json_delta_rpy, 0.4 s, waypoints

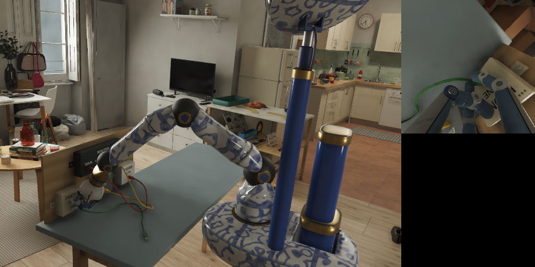R 655 244 55, 50 0 -86, 86 1 50, 20, tips 0 28 100, 12 8 149, -8 8 148. Base. Camera -215 1099 710, 41 -87 -27, -89 -44 8

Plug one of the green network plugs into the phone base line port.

{"arm": {"position": {"x": -0.5, "y": 1.2, "z": 1.0}, "rotation": {"roll": 0.0, "pitch": 0.1, "yaw": 0.0}, "grip": 0.17, "thumb": {"thumb_x": 0.0, "thumb_y": 0.0, "thumb_z": 1.9}, "index": {"index_x": 9.1, "index_y": 5.8, "index_z": 0.0}, "middle": {"middle_x": -7.9, "middle_y": 4.4, "middle_z": -0.8}}, "base": {"forward": 0.3, "left": 0.1, "turn_left": 0.0}}
